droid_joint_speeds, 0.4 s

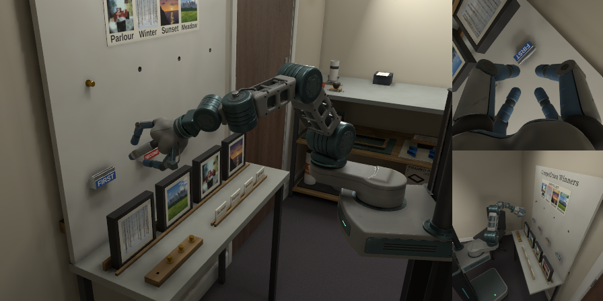R joints 25 -71 35 75 60 25 20, 751 105 362, 76 -33 -55, 50 -23 83, 44, tips 0 -32 157, 32 0 158, 0 32 157, -32 0 158. Torso joints 588. Camera 447 1151 809, 6 -92 -38, -100 -7 1

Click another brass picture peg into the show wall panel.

[0.08, 0.01, 0.08, 0.09, -0.48, 0.52, 0.32, 0.72, 0.000, 0.000, 0.000, 0.000, 0.000, 0.000, 0.000, 0.000, 0.000, 0.000, 0.000, 0.000, 0.000]
